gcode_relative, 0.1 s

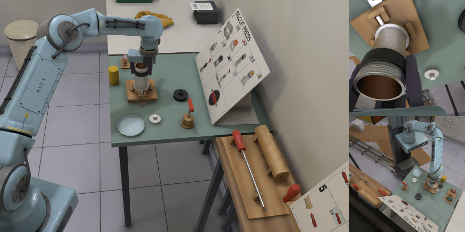R 692 -166 913, 1 -1 -100, 20 -98 1, 56. Base. Camera -205 -443 1690, 67 11 -74, 26 -96 8

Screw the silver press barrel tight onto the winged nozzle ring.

G91 G1 X-3.3 Y0.2 Z0.2 A0.1 B0.0 C-6.8 S45.0
